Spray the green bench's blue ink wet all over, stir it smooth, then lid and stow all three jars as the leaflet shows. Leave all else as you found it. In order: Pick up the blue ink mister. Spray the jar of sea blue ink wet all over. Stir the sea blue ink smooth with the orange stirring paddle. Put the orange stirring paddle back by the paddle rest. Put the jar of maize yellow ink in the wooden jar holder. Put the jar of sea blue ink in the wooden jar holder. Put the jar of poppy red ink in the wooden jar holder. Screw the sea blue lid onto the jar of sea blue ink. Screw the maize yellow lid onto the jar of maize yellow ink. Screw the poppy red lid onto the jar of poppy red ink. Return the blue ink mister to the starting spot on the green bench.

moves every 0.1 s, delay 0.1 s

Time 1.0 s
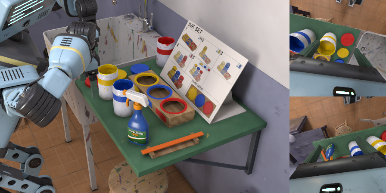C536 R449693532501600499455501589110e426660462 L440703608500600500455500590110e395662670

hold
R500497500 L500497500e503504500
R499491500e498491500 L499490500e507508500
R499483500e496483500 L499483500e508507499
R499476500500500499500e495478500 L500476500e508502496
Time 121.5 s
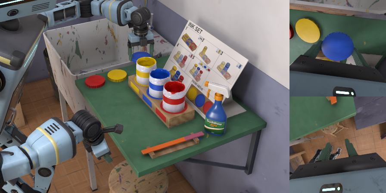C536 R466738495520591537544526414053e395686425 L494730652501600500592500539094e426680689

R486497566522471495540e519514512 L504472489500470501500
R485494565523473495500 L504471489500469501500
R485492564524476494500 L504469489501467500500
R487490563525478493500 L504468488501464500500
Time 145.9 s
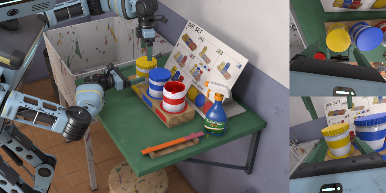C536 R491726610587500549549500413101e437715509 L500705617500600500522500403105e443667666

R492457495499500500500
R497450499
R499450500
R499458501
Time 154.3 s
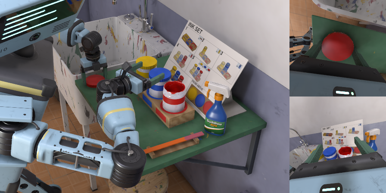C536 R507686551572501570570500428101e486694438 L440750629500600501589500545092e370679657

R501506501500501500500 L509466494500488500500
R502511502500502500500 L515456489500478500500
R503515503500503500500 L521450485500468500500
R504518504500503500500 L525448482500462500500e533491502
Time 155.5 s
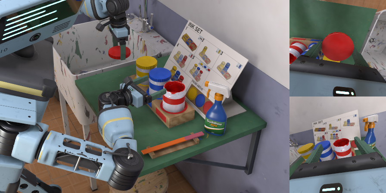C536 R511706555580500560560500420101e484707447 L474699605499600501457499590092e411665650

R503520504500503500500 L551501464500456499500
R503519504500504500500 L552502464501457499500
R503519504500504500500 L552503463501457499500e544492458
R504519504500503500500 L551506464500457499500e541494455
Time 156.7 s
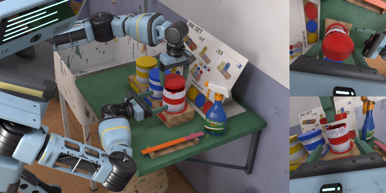C536 R515727559587500549549500413101e477720457 L527711566499600500411500454092e457664597

hold
hold
R504501500e501496500 L501501500
R508503502e501495502 L502502501
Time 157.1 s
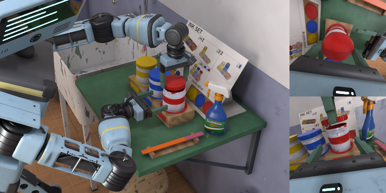C536 R515727559587500549549500413101e477720457 L528712566500600500411500454092e457665597

R516504507 L503503501
R523505512 L503505501
R529502515 L502506501
R529501517 L501508500
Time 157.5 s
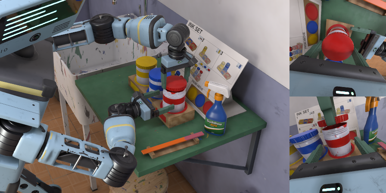C536 R523729563587500548548500413101e478718460 L529713567500600500411500454092e458666596

R526500515 L500509500
R521499512 L500509500
R514499508 L500509500
R508500504 L500513500
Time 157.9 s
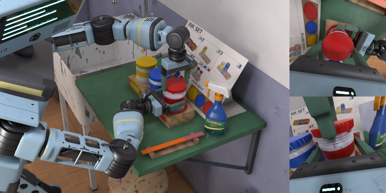C536 R533729569588500548548499412101e478716466 L529715566499600500411499454092e458667596

L501514500
L502514501
R501500501
hold
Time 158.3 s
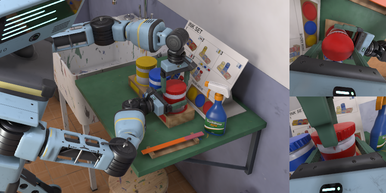C536 R534729569587500549549499413101e478715468 L529717567500600500411500454092e458668597

hold
hold
hold
hold
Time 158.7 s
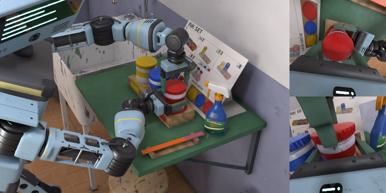C536 R534729569587500549549500413101e478715468 L529717566500600500411500454092e458668597

R502501500
hold
hold
hold
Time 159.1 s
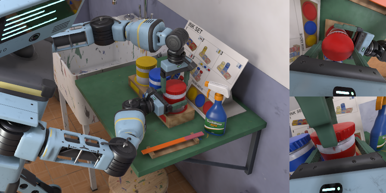C536 R535729569587500549549500413101e478715468 L529717566500600500411500454092e458668597

R502501501500500501460 L502505500
R502501501500500501460 L502503500
R501500500500500500460
R500500500500500500460 L501503500500503500500
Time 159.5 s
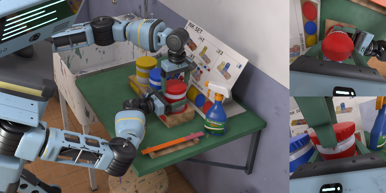C536 R535729569588500548548500412088e478715468 L529717566500600500411500454092e458668596

R500500500500500500490 L501503500500521500500
R500500500500500500490 L501503500500540500500e501499499
R500500500500500500490 L501503500500550500500
L501503500500552500500
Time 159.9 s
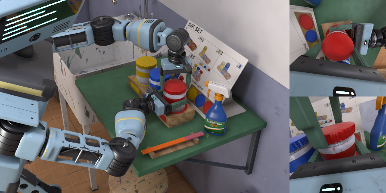C536 R535729569588500548548500412088e478715468 L529717566500600500400500492092e458668596

L501503501500552500500
R500500501500499500500 L501503501500552500500e500499500
L501503500500552500500
L501503500500551500500
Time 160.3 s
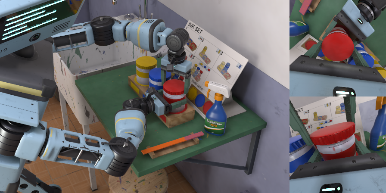C536 R535729569588500548548500412088e478715468 L529718566500600500423500563092e458668597

L501503500500552500500
L501503500500552500500
L501503500500552500500e501499499
L502503500500552500500
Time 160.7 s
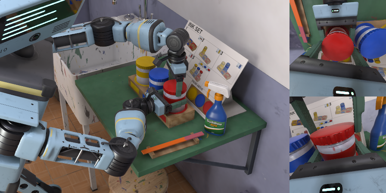C536 R535729569588500548548500412088e478715468 L529718567500600500488500599092e458669597

L502503500500552500500
L501503499500552500500
L501503499500552500500
L501503499500552500500e501500499
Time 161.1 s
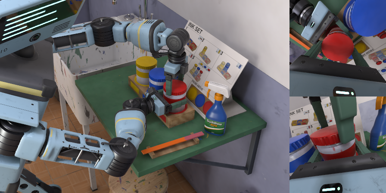C536 R535729569588500548548500412088e478715468 L529718567499600500560500580092e458669596

L501503499499552500500
L501503499499552500500
L501503499500552500500
L501503498500552500500e500500499
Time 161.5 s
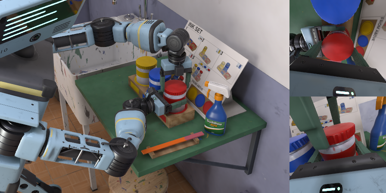C536 R535729569587500548548500413088e478715468 L529718567500600500599500516092e458670597

L501503498499552500500
L501503499499552500500
L500503499499552500500
L500503498499552500500e500500501
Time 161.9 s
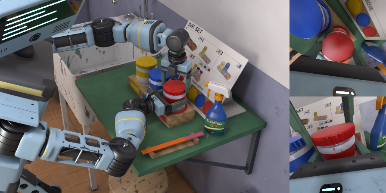C536 R535729569587500549549500413088e478715468 L529718567500600500583500444092e458670596

L500503498500552500500
L500503498500550501500
L500503499499533501500
R498500501501497500460 L499503499500515501500
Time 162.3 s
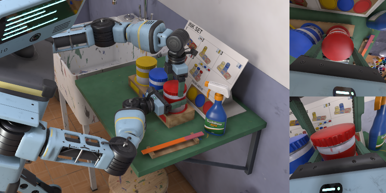C536 R535729569589500546546500411085e478715469 L529718567500600501529500404092e458670597

R499500502501496500490 L499503499500505501500
R499500502501496500490
R499500502501496500490
hold
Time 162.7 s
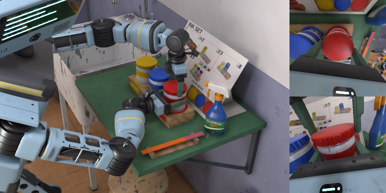C536 R535729569589500546546500411084e478716469 L529718567501600500525500403092e458670597

hold
hold
hold
R499500502501496500517 L499503499500505501513
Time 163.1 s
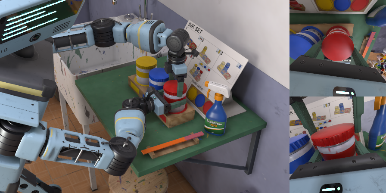C536 R535729569589500546546500411084e478715469 L529718567501600500525500403092e458670597

hold
L499501500
hold
hold
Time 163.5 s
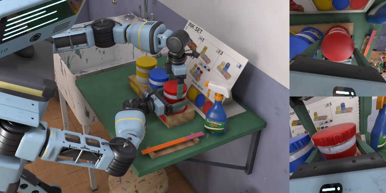C536 R535729570587500549549500413101e478715468 L529719566500600500522500402105e458671596

L500500500500500500500
R496500497 L500494500
R489500493 L500482500
R479501488e501502487 L500473500
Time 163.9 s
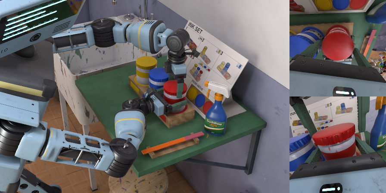C536 R534729569587500549549500413101e478716467 L529717567500600500522500402105e458670596

R470500483 L499471500
R464498479499499500500 L496475501
R462496476499498501500 L491482504e495488511
R466491474499496502500 L484485509
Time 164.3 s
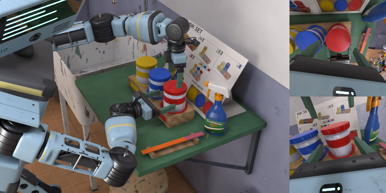C536 R520728561587501550550500413101e478717459 L528706567500600500521500402105e458664595

R471487473497493503500 L475485514
R483486473497490504509 L467483517
R499490472496489505500e507475454 L463483519
R516493471496489505500e506469452 L462484519
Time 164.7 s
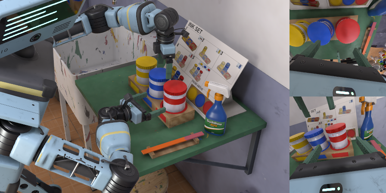C536 R510723550580507560560500420110e480715444 L516699573500600500521500402105e452661609

R530497471496488504500 L462486519
R538501472496488504500 L462488519e474492533
R542501472496489504500 L463488520e471486531
R543502474495489504500 L462490519e470490528
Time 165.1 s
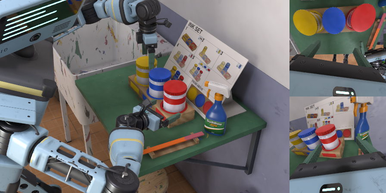C536 R523722537568516571572500431110e481702424 L500693581501600501521500402105e441658625

R544504478495489504500 L462493519e471497527
R545507484495489504500 L462496519e471502526
R548505491495489503500 L463495520e469502525
R548508495495489503500 L464497519e469503523
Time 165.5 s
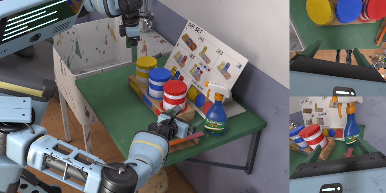C536 R543724528555525580583500444110e481691417 L483689590501600501521500402105e429656637

R545512498495489503500 L465500518e470504520
R538507500496491502500 L471499515
R526505500497494502500 L480500510
R515502500498497501500 L489499505
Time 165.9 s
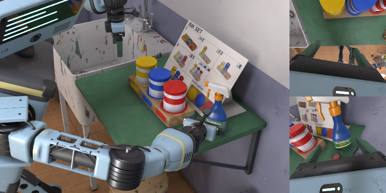C536 R561728527541533585590500457110e486685428 L469689597500600501522500402105e416657646

hold
R501501499
hold
L500500500
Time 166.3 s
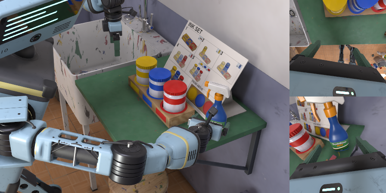C536 R563728527539534585591500458110e487685432 L468689598500600501522501402105e413658647

hold
hold
R499500500
hold
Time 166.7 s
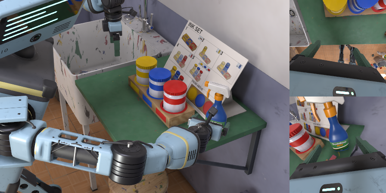C536 R563728527539534585591500458110e487685432 L468689598500600501522501402105e413658647

hold
hold
R501501503
R503503507
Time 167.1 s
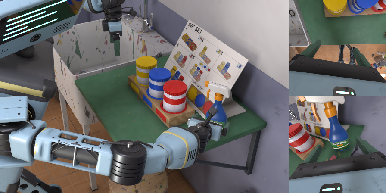C536 R563728527540534585591500458110e487685432 L468689598500600501522501402105e413658647

R506506515
R509508521500501500500
R511510525
R512510526
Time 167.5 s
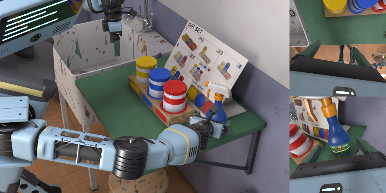C536 R566731534540534585591500458110e488687439 L468689598500600501522501402105e413658647

R510509523
R508507519
R506505512
R503503506
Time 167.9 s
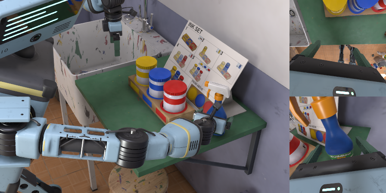C536 R570735543540534585591500458110e488692453 L468689598500600501522501402105e413658647

hold
R501500501
R500500500500500500460
R500500500500500500460
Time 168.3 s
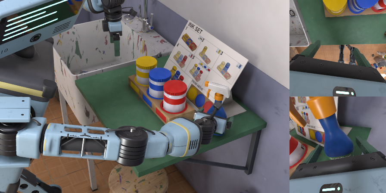C536 R571735544540534585590500457110e488693457 L468689598500600501522501402105e413658647

R500500500500500500460
R500500500500500500460
R499500500500500500460
R500500500500500500490
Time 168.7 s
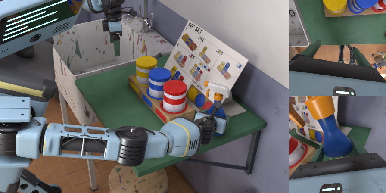C536 R571735544540534585590500457079e488693457 L468689598500600501522501402105e413658647

R500500500500500500490
R500500500500500500490
hold
hold
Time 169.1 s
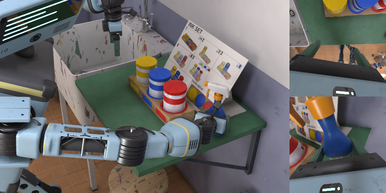C536 R571735544540534585590500457079e488693456 L468689598500600501522501402105e413658647

hold
hold
R500496500
R498490500
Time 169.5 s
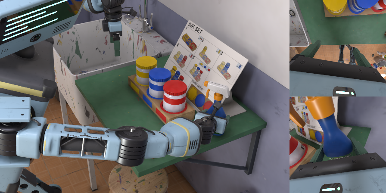C536 R571735544540534585590500457079e488693456 L468689598500600501522501402105e413658647

R493479499
R485471497
R474470494
R464472492
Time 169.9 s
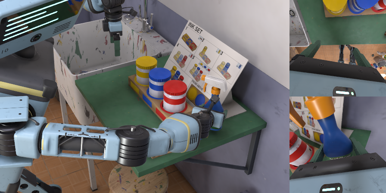C536 R566726544541534585590500457079e489686450 L468689598500600501522501402105e413658647

R456478491500499500500
R449484491
R445491490
R444495490
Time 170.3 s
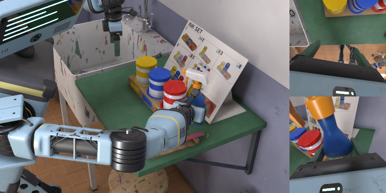C536 R547718540540534585590500457079e488675433 L468689598500600500522500402105e413658647

R444498490e491495473
R444500490e491498476
R444503490e491502477
R445506490e492507481
